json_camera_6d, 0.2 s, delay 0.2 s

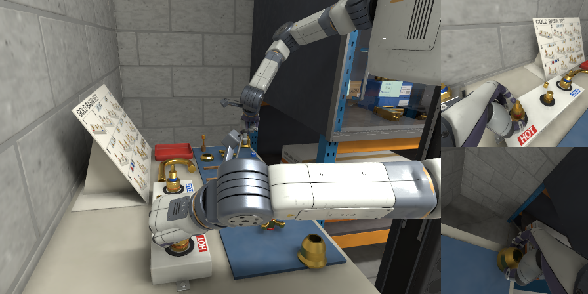R 101 -32 1179, -2 94 35, 5 -35 94, 40, tips 15 18 124, 24 73 126, 7 74 125, -10 43 56, -22 42 51. L -77 148 530, -2 56 83, 100 7 -3, 25, tips 15 -19 124, 15 -75 125, 6 -44 72, -10 -41 62, -22 -39 57. Base. Camera 416, 2 -94 -35
{"right": {"position": [0.101, -0.032, 1.179], "rotation": [-0.998, -0.037, 0.043, 0.053, -0.345, 0.937], "gripper": 0.040, "thumb": [0.015, 0.018, 0.124], "index": [0.024, 0.073, 0.126], "middle": [0.007, 0.074, 0.125], "ring": [-0.010, 0.043, 0.056], "little": [-0.022, 0.042, 0.051]}, "left": {"position": [-0.077, 0.148, 0.530], "rotation": [0.078, -0.823, 0.563, 0.997, 0.075, -0.028], "gripper": 0.025, "thumb": [0.015, -0.019, 0.124], "index": [0.015, -0.075, 0.125], "middle": [0.006, -0.044, 0.072], "ring": [-0.010, -0.041, 0.062], "little": [-0.022, -0.039, 0.057]}, "base": [0.000, 0.000, 0.000]}

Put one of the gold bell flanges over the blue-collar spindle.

{"right": {"position": [0.101, -0.033, 1.179], "rotation": [-0.998, -0.037, 0.043, 0.054, -0.345, 0.937], "gripper": 0.025, "thumb": [0.018, 0.040, 0.119], "index": [0.023, 0.062, 0.123], "middle": [0.006, 0.062, 0.122], "ring": [-0.010, 0.043, 0.056], "little": [-0.021, 0.041, 0.051]}, "left": {"position": [-0.077, 0.145, 0.528], "rotation": [0.078, -0.823, 0.563, 0.997, 0.075, -0.028], "gripper": 0.025, "thumb": [0.015, -0.019, 0.124], "index": [0.015, -0.075, 0.125], "middle": [0.006, -0.043, 0.074], "ring": [-0.010, -0.041, 0.064], "little": [-0.021, -0.039, 0.059]}, "base": [0.000, 0.000, 0.000]}
